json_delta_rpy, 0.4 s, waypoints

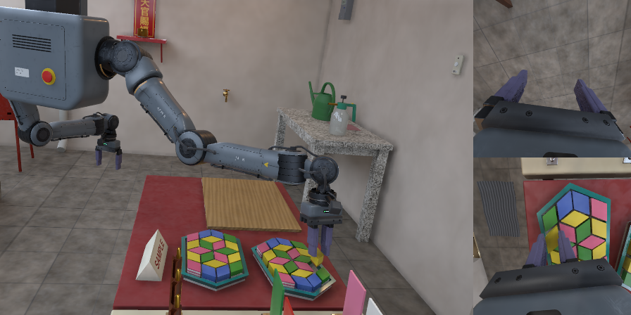R -115 -891 836, -17 -12 -98, -57 82 0, 26. L 497 138 684, 0 0 -100, 0 100 0, 94. Base. Camera -1051 -904 1340, 92 25 -30, 29 -95 11

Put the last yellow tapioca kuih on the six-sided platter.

{"right": {"position": {"x": 0.5, "y": 0.9, "z": -10.1}, "rotation": {"roll": 0.0, "pitch": -0.2, "yaw": 0.3}, "grip": 0.26}, "left": {"position": {"x": 0.2, "y": 0.0, "z": 0.1}}, "base": {"forward": -0.3, "left": -0.1, "turn_left": 0.0}}
